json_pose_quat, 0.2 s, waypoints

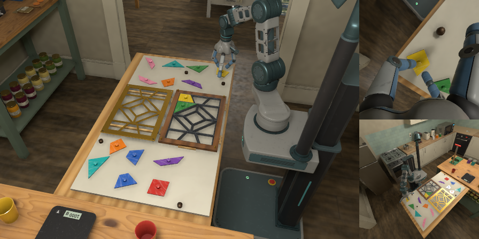R 328 -402 918, 0 0 -100, 100 -4 0, 26, tips 0 -22 157, 124 0 138, 0 22 157, -124 0 138. Base. Camera 242 1056 1894, 16 -70 -70, -98 -22 0
{"arm": {"position": [0.328, -0.402, 0.918], "rotation": [0.000, -0.721, -0.693, 0.000], "gripper": 0.026, "thumb": [0.000, -0.022, 0.157], "index": [0.124, 0.000, 0.138], "middle": [0.000, 0.022, 0.157], "ring": [-0.124, 0.000, 0.138]}, "base": [0.000, 0.000, 0.000]}

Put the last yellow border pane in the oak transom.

{"arm": {"position": [0.329, -0.402, 0.916], "rotation": [0.000, -0.721, -0.693, 0.001], "thumb": [0.000, -0.023, 0.157], "middle": [0.000, 0.023, 0.158]}}
